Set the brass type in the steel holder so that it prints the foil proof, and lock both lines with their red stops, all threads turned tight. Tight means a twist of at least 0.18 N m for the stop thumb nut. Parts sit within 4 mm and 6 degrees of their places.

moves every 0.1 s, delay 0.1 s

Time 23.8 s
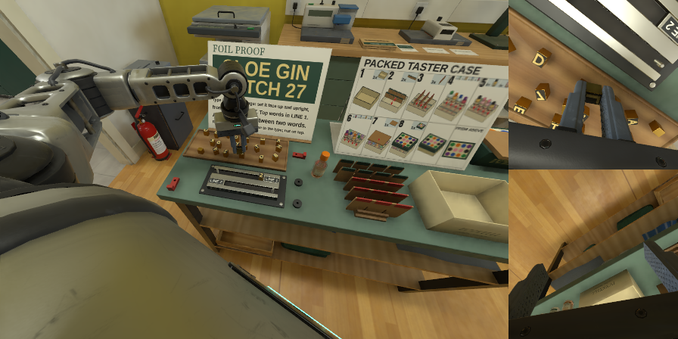C553 R604551231500600500416500554110e614519164 L491596339500600500404500473018e421540323 E531552

L519501473500451500500
L519502473500451499500
L516503476500457499500
L512505481499467500500
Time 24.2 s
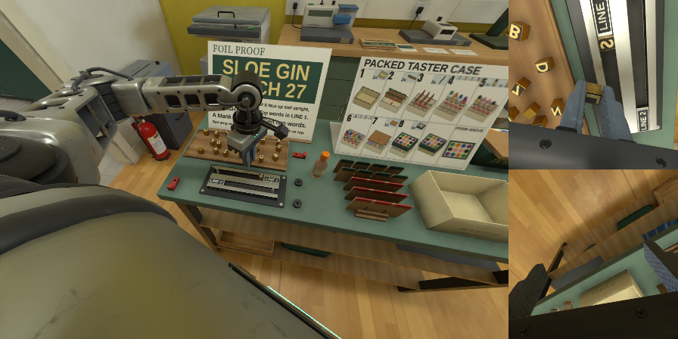C553 R604551231500600500416500554110e614519164 L499597327500600500447500415018e427544325 E531552

L508504489499479500500
L504502496500491500500
hold
hold
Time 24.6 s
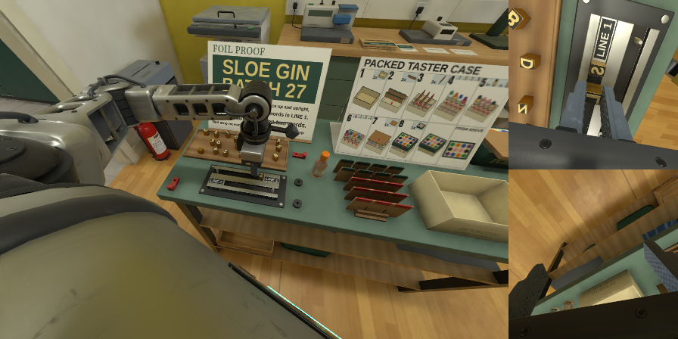C553 R604551231500600500416500554110e614519164 L503598321500600500478500402018e431547326 E531552

hold
L500506500
L500512499
L500513499
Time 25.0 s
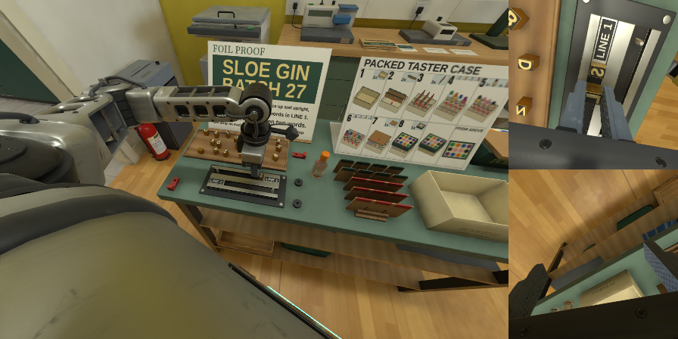C553 R604551231500600500416500554110e614519164 L503600321500600500478500402018e431548325 E531552

L501511500
L501509500
L501507500
hold
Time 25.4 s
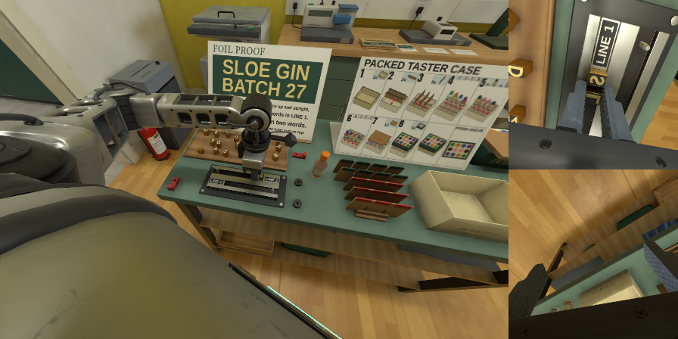C553 R604551231500600500416500554110e614519164 L503605321500600500478500402018e431550325 E531552

hold
hold
L501500500500499500507
hold
L500500500
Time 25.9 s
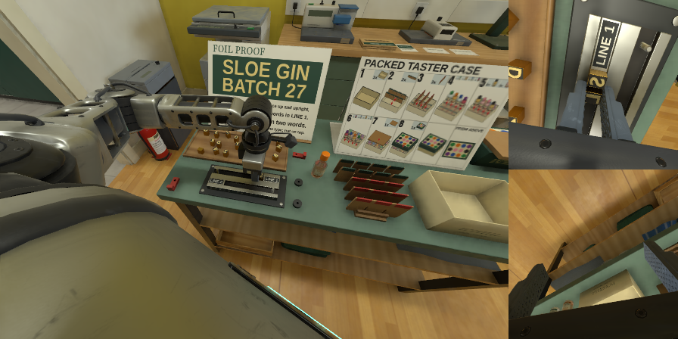C553 R604551231500600500416500554110e614519164 L503605321500600500479500402024e431550325 E531552

hold
L499495500
L500486500
L498481506500501500500
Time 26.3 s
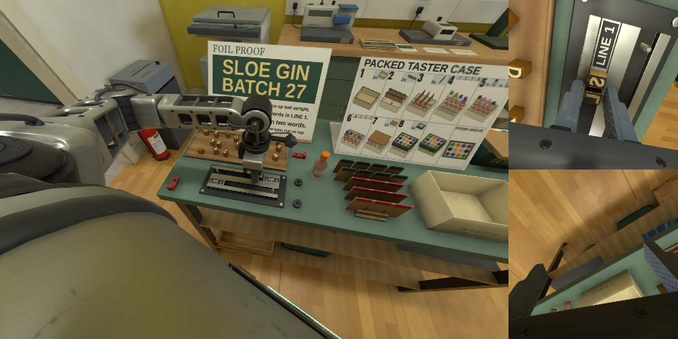C553 R604551231500600500416500554110e614519164 L503605321500600500479500402025e431550325 E531552

L493484516500503500500
L487490530500504500500
L481496543500505500500
L479499550500506500500
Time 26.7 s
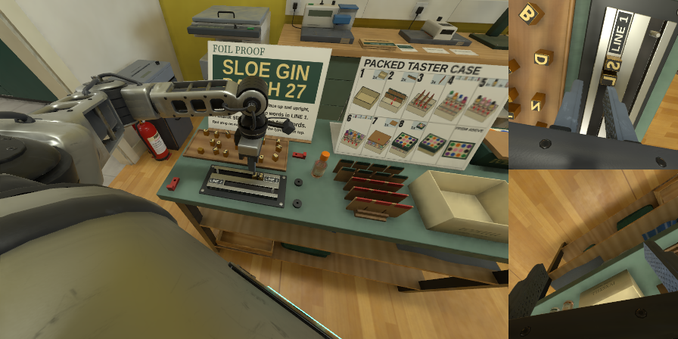C553 R604551231500600500416500554110e614519164 L500598328500600500475500403025e428546325 E531552

L478500552500506500500
L478500552500506500500
L478501551501507500500
L481505545501506500500
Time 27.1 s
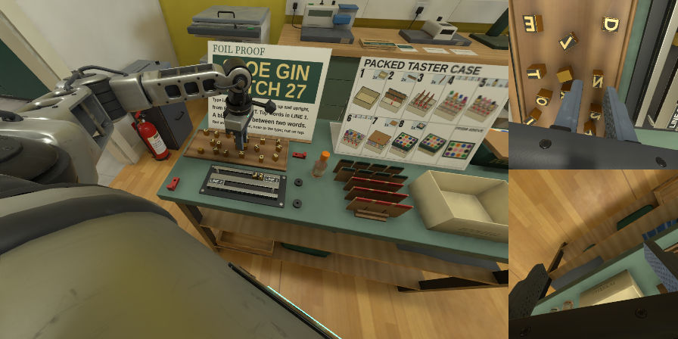C553 R604551231500600500416500554110e614519164 L491598351500600499467499406025e424543324 E531552

L485511535501504500500
L491512522501503500500
L497507509
hold
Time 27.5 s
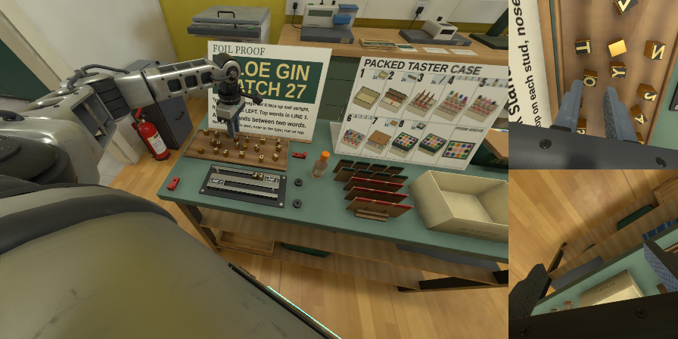C553 R604551231500600500416500554110e614519164 L485601366500600500460500408025e426543325 E531552

L500500500
hold
L500503500
L501507500
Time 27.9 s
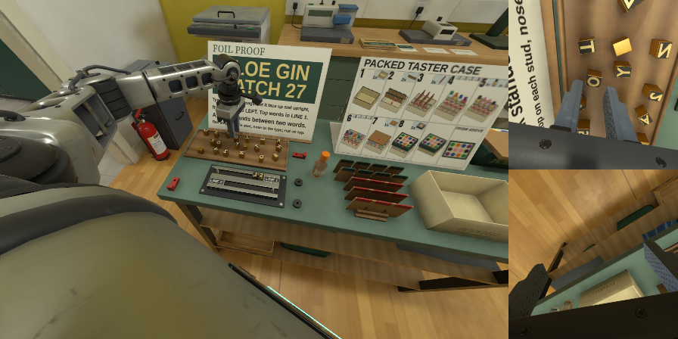C553 R604551231500600500416500554110e614519164 L485602367500600500460500408025e426543325 E531552

L501512500
L500516500
L500514500
L500507500
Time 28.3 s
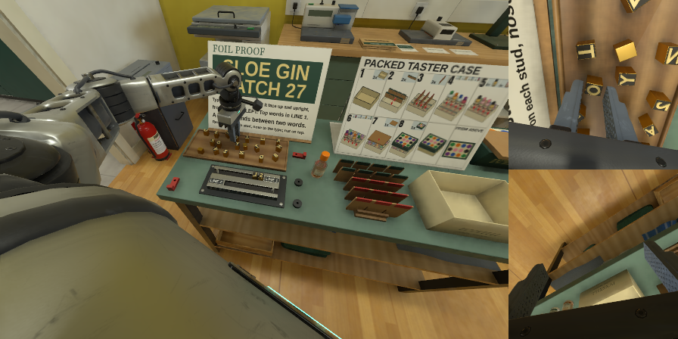C553 R604551231500600500416500554110e614519164 L485607367500600500460500408025e427545325 E531552

hold
hold
hold
L500500500500500500490
hold
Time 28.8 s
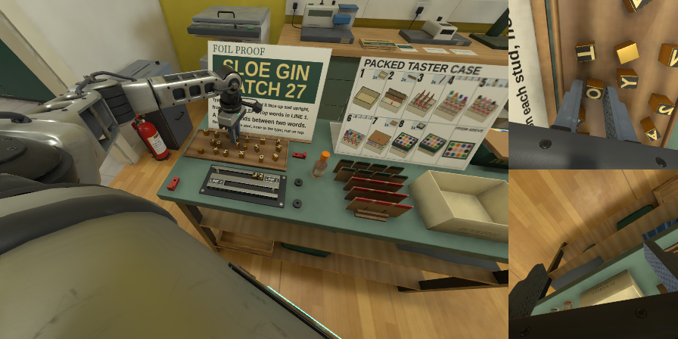C553 R604551231500600500416500554110e614519164 L485608367500600500460500408025e427546324 E531552

hold
hold
L500492500
L500477500e497488502
L502470494500499500500
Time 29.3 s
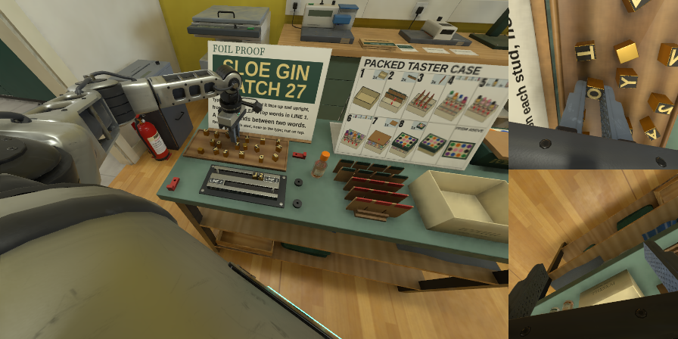C553 R604551232500600500416500554110e614519164 L485607367500600500460500408018e427545325 E531552

L505475484500498500500
L509485471500496500500
L512493459500495500500
L515499452499494500500
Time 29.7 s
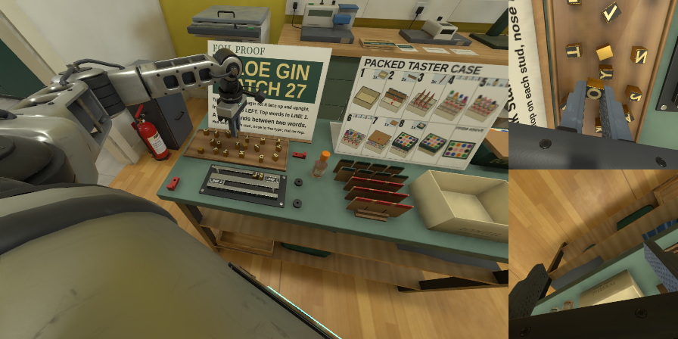C553 R604551231500600500416500554110e614519164 L487597360500600501463501407018e424541324 E531552

L515500450499493500500
L515500449499493500500
L515501449500494500500
L514503455500495500500
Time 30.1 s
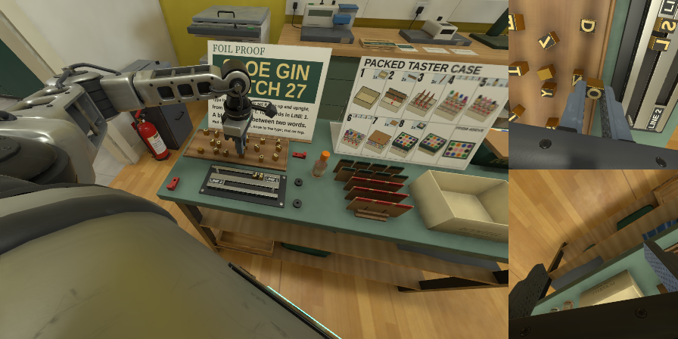C553 R604551231500600500416500554110e614519164 L493596338500600500472500404018e422542323 E531552

L511506466499496500500
L507506479499497500500
L503503491
hold
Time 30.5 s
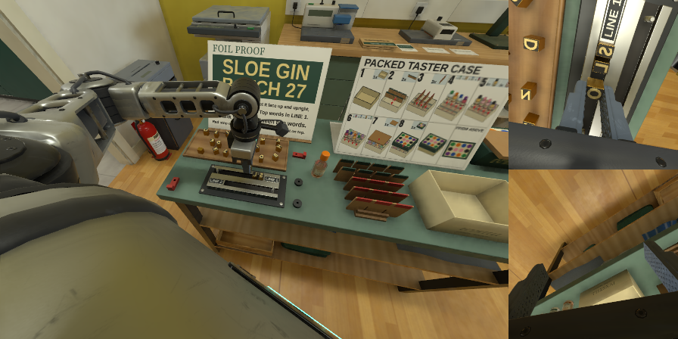C553 R604551232500600500416500554110e614519164 L497598323500600500478500402018e425545324 E531552

hold
L500506500
L500512500
L501513500
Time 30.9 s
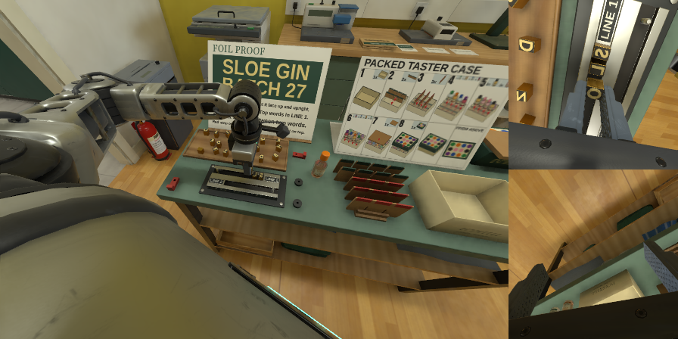C553 R604551231500600500416500554110e614519164 L498599322500600500479500402018e425546324 E531552

L501511500
L501509500
L501507500
L503504499
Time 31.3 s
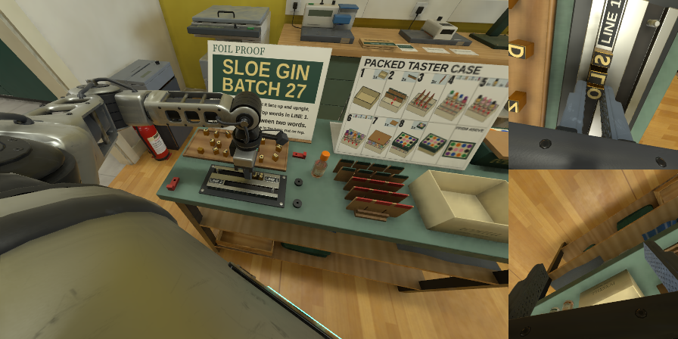C553 R604551231500600500416500554110e614519164 L498604322500600500479500402018e426548323 E531552

L505501499
L504500499
hold
hold
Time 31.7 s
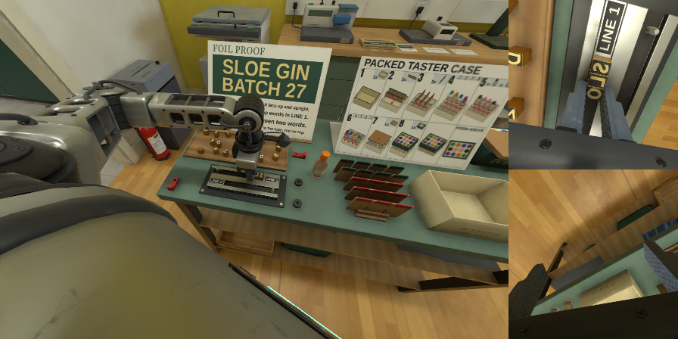C553 R604551231500600500416500554110e614519164 L499605322500600500479500402018e427548324 E531552

L500500500500500500507
hold
hold
hold
L500494500
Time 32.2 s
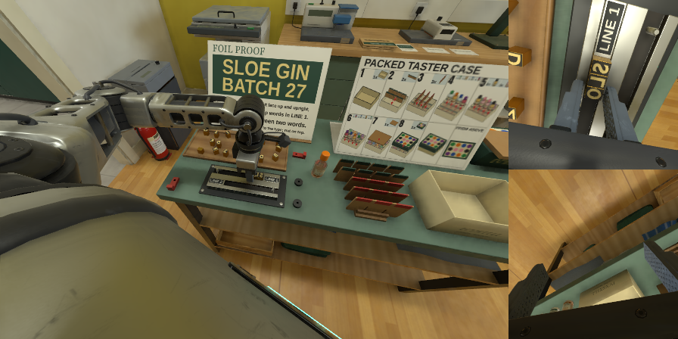C553 R604551231500600500416500554110e614519164 L500605322500600500479500402025e427548324 E531552

L500485500
L502481506500506500500
L504484515500515500500
L507490528500527500500
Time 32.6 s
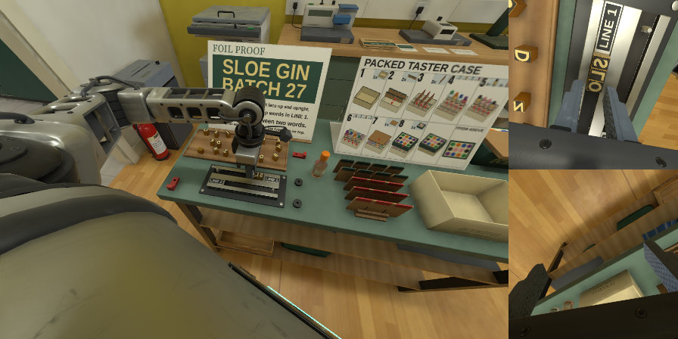C553 R604551231500600500416500554110e614519164 L500600323500600500475500403025e428547325 E531552

L510496540500539500500
L511499547500546500500
L512500548500549500500
L512500548500549500500
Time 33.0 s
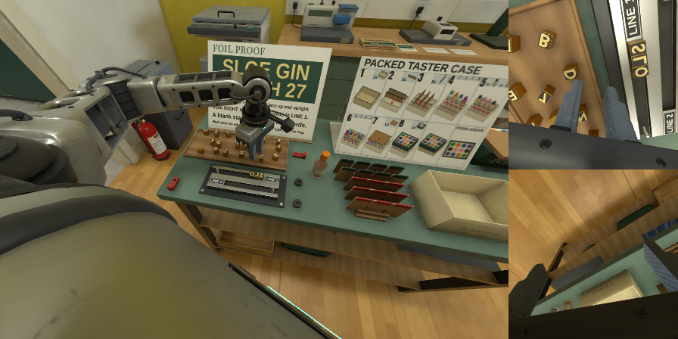C553 R604551231500600500416500554110e614519164 L504597339500600500429500430025e433544327 E531552

L512501549501549500500
L510505543501544500500
L508511533501534500500
L505512521501521500500
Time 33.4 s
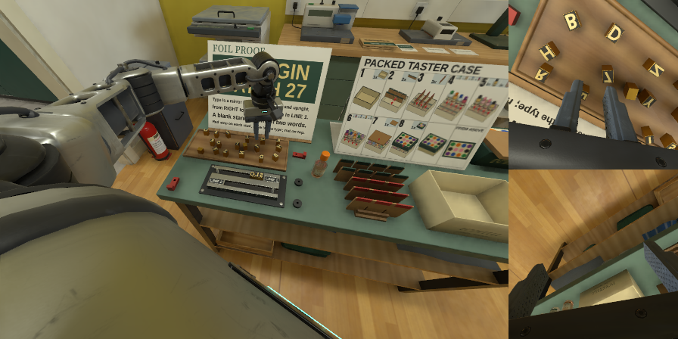C553 R604551231500600500416500554110e614519164 L509598359500600499400500493025e443543330 E531552

L502507509501509500500
hold
hold
L499505500500500500500
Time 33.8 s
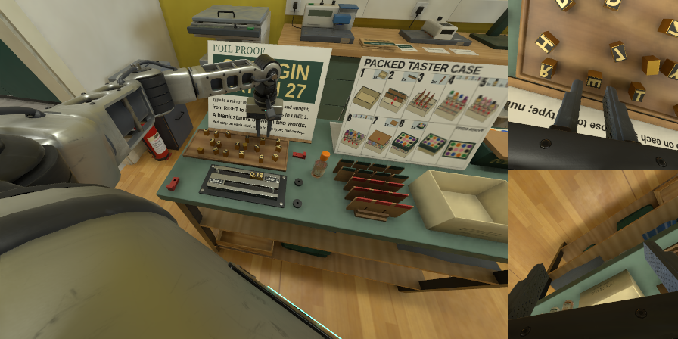C553 R604551231500600500416500554110e614519164 L511601364500600500401500513025e447543330 E531552

L500511501
L500516501
L500516500
L500510500
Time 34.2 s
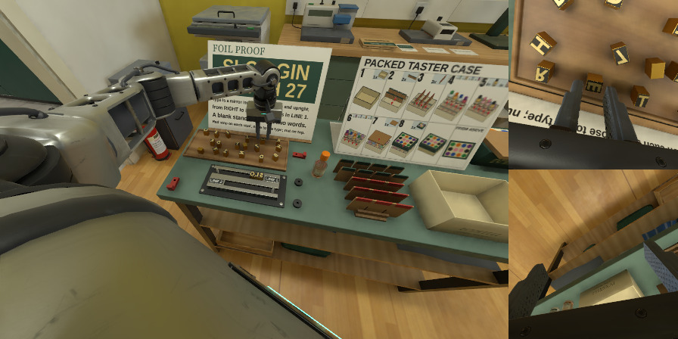C553 R604551231500600500416500554110e614519164 L511606364500600500401500513025e448545330 E531552

hold
hold
hold
L500500500500501500490
hold
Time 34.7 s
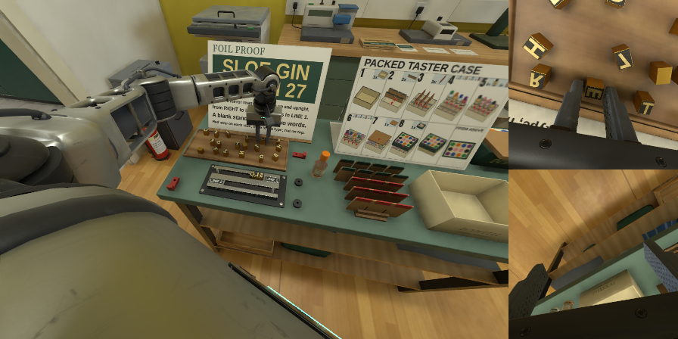C553 R604551231500600500416500554110e614519164 L511608364500600500401500513025e448546330 E531552

hold
hold
L500492500
L500478500
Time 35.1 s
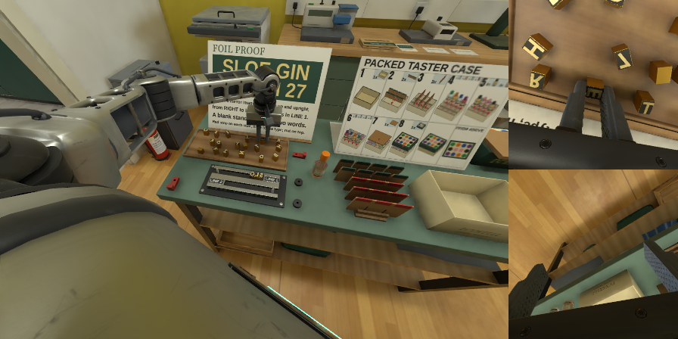C553 R604551231500600500416500554110e614519164 L511608364500600500401500513018e448546330 E531552

L498471494500494500500
L495475485500484500500
L491485473500472500500
L486493461499461500500
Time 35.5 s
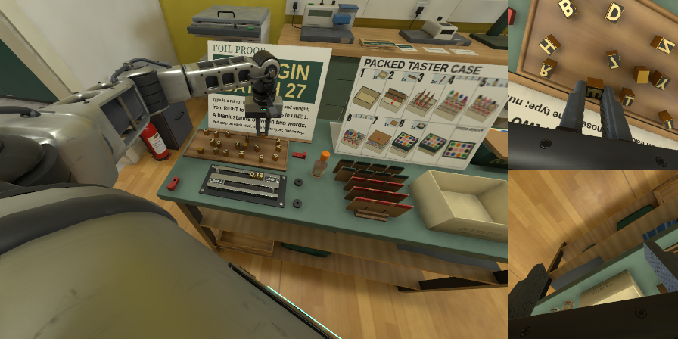C553 R604551231500600500416500554110e614519164 L509597360500600501400500496018e445542330 E531552

L484499453499454500500
L483500452499451500500e471501491
L483501452499451500500e474500491
L483501451499451500500e477500491
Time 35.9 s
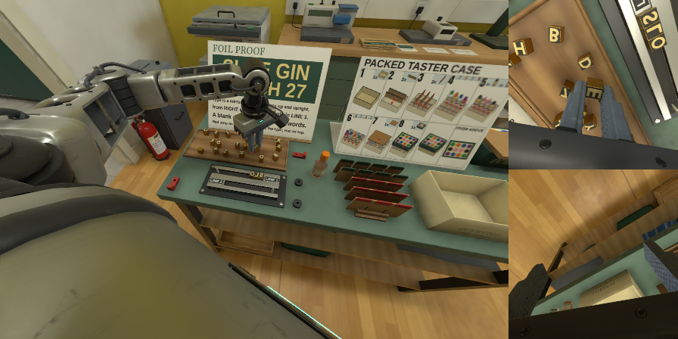C553 R604551231500600500416500554110e614519164 L502596340500600501426501433018e432543327 E531552

L485503457499456500500
L489506467499466500500
L493506479499479500500
L497503491499491500500
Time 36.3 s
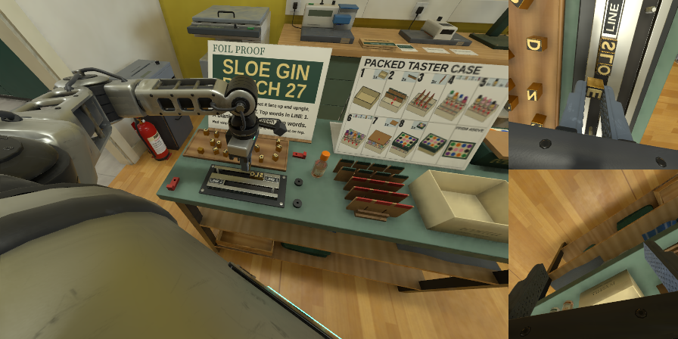C553 R604551232500600500416500554110e614519164 L496598324500600500475500403018e424543324 E531552

hold
hold
L501506500
L501512500
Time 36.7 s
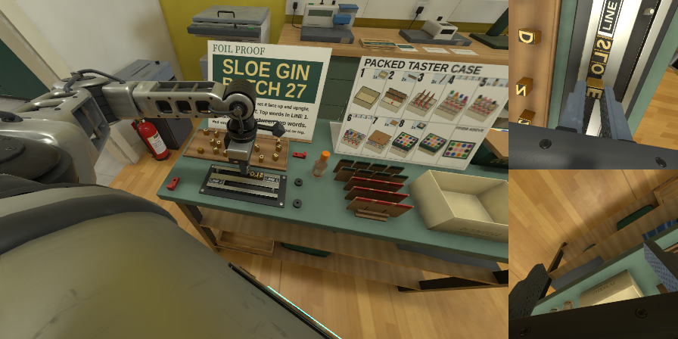C553 R604551231500600500416500554110e614519164 L495598323501600500479500402018e423544323 E531552

L501514500
L501512500501500500500
L501509500
L501507500
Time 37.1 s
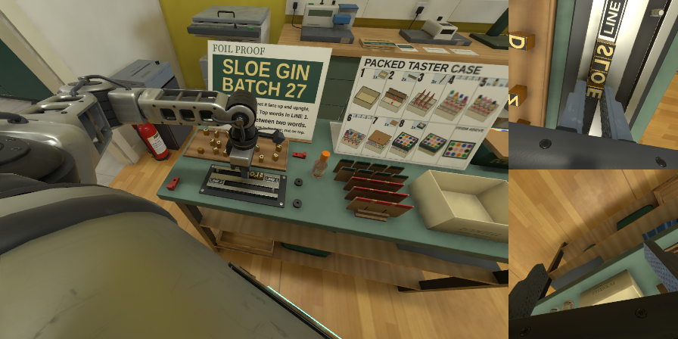C553 R604551231500600500416500554110e614519164 L496604322500600500479500402018e423546323 E531552

L501504500
hold
hold
L500500500500500500510
L500500500500500500507
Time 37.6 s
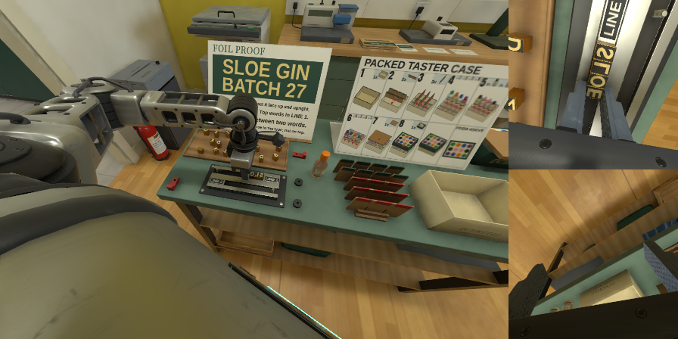C553 R604551231500600500416500554110e614519164 L496605322500600500479500402018e424547323 E531552

hold
hold
L500495500
L500486500
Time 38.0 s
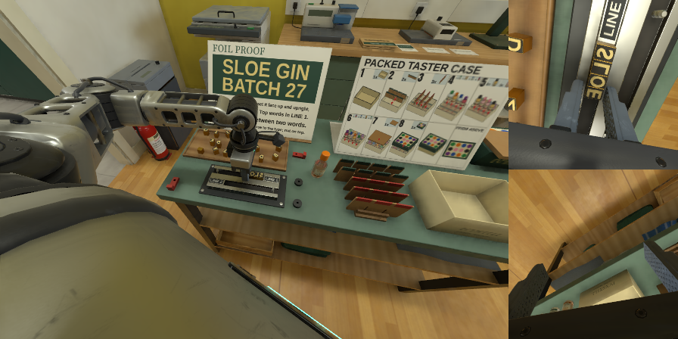C553 R604551231500600500416500554110e614519164 L496605322500600500479500402025e424547323 E531552

L499481506500498500500
L498484517500495500500
L497490530500491500500
L496496543499488500500
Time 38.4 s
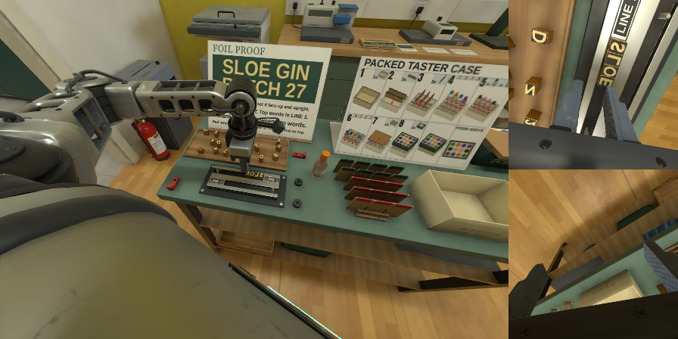C553 R604551232500600500416500554110e614519164 L496598328500600500484500401025e423544323 E531552

L495499550500486500500
L495500552500485500500
L495504546500487500500
L496512536501490500500
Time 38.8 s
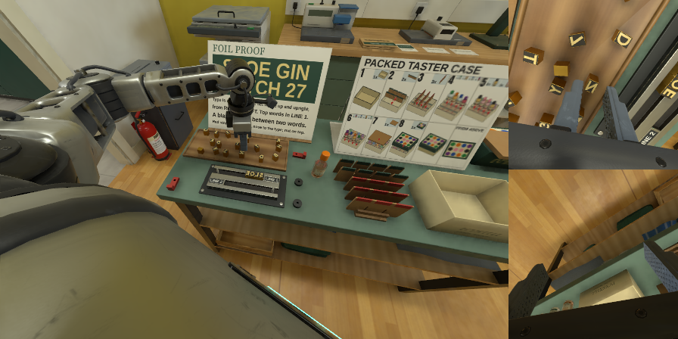C553 R604551231500600500416500554110e614519164 L494598349500600499505499400025e425543325 E531552

L498513522501494500500
L499507509
L500501502501499500500
hold
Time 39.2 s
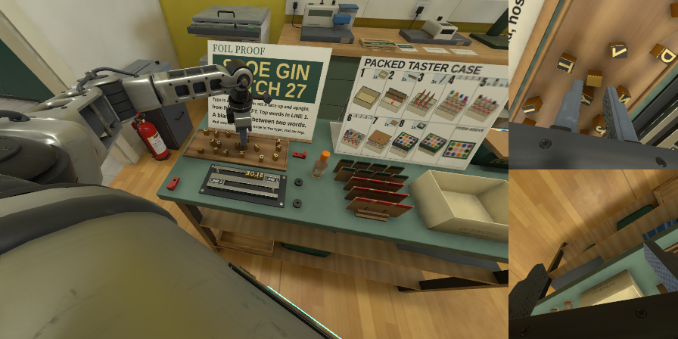C553 R604551231500600500416500554110e614519164 L493602357500600500513500401025e428544325 E531552

hold
L500505500
L500510499
L501515499
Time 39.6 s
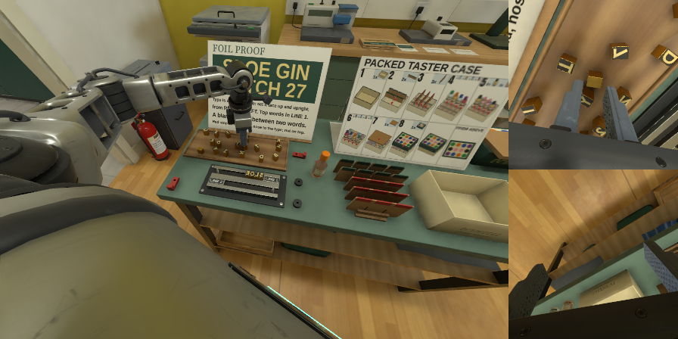C553 R604551231500600500416500554110e614519164 L493603357500600500513500401025e428545325 E531552

L500516500
L500510500
hold
hold
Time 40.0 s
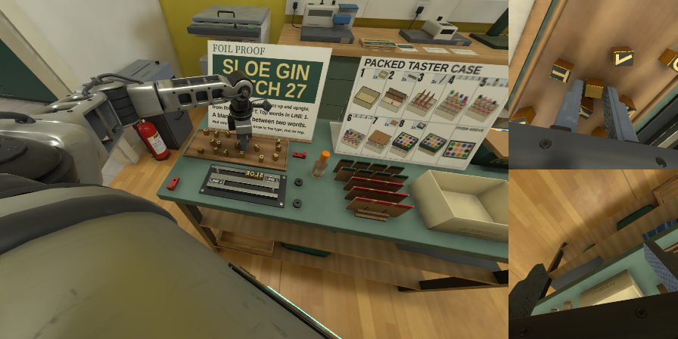C553 R604551231500600500416500554110e614519164 L493608357500600500513500401025e429547325 E531552

L500500500500500500490
hold
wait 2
L500498500
L500485500
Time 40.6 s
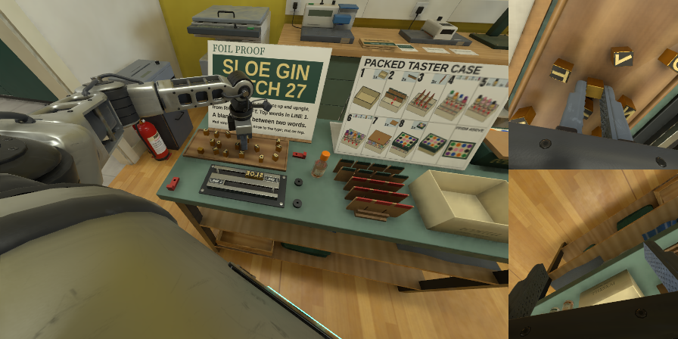C553 R604551231500600500416500554110e614519164 L493608357500600500513500401017e429547325 E531552

L500472499500501500500
L500472489500503500500
L500480477500506500500
L499490464500511500500
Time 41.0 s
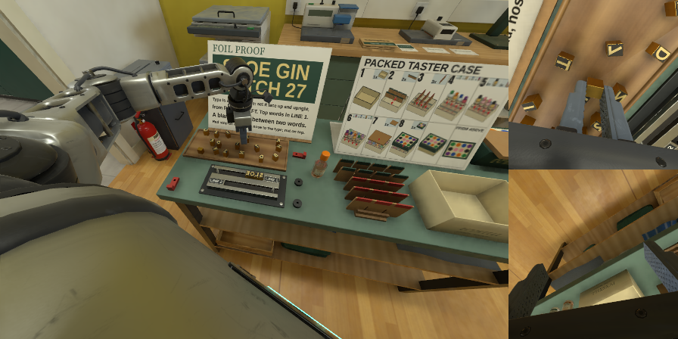C553 R604551231500600500416500554110e614519164 L493599355500600500511500401018e427544325 E531552

L499496454500514500500
L499500449499515500500
L500501450499515500500
L500504460499512500500e495500497
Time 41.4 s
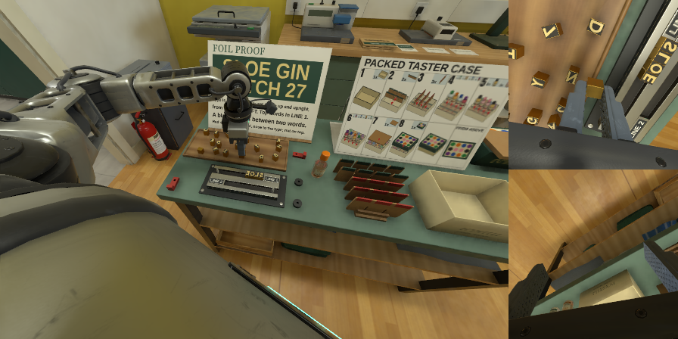C553 R604551231500600500416500554110e614519164 L493596336501600501492501400018e421543323 E532552

L499507471499508501500e498500499
L500505485500504500500
hold
L500501500499500500500
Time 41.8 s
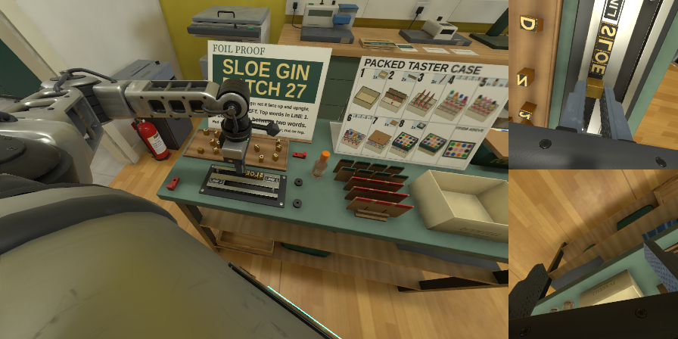C553 R604551231500600500416500554110e614519164 L492598323500600501479501402018e420543322 E531552

hold
L500500500
L500500499
L500505500
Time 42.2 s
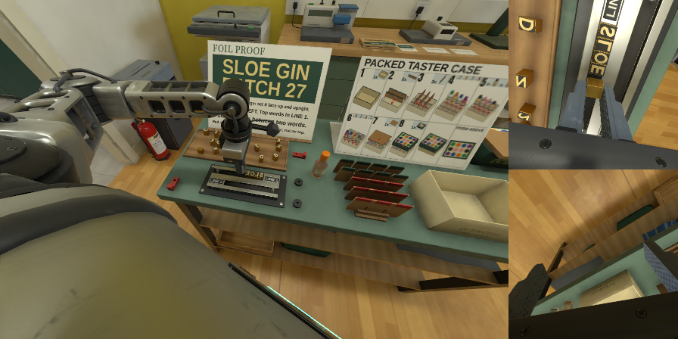C553 R604551231500600500416500554110e614519164 L492598323500600500479500402018e420543322 E531552

L500511500
L501513500
L501512500
L501509500
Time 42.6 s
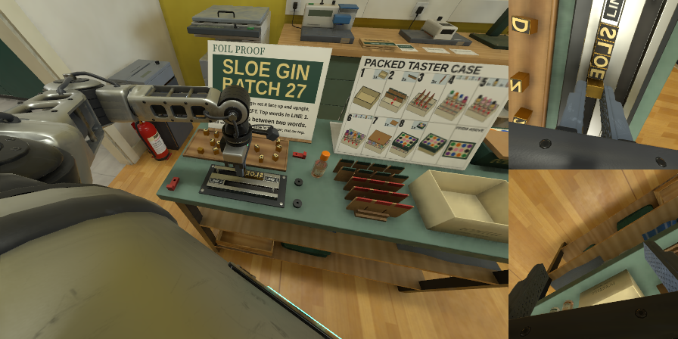C553 R604551231500600500416500554110e614519164 L492602323500600500479500402018e420544322 E531552

L501506500
L501504500
hold
hold
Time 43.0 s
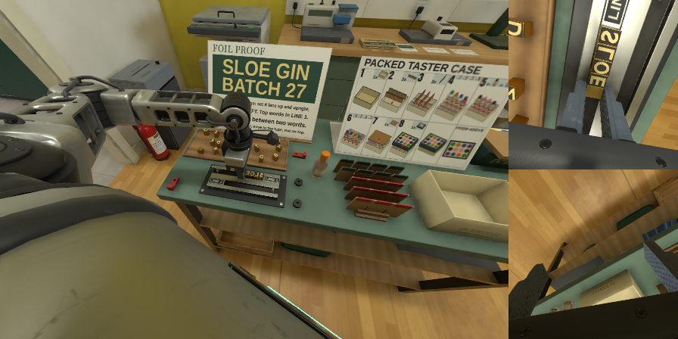C553 R604551231500600500416500554110e614519164 L493605323500600500479500402018e420546322 E531552

L500500500500500500507
hold
hold
hold
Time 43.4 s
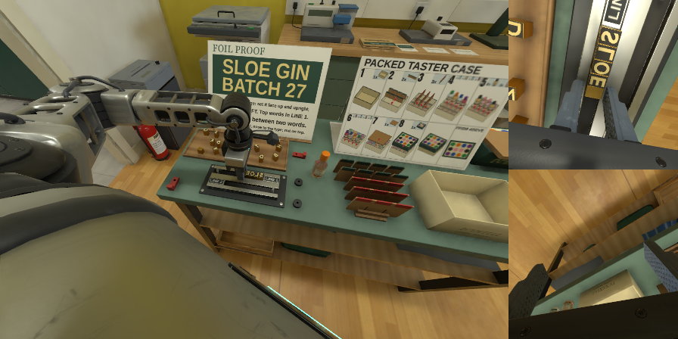C553 R604551231500600500416500554110e614519164 L493605323500600500479500402025e421546322 E531552

L500498500
L500490500
L500483500500499500500
L498485504500489500500
L494490509500476500500
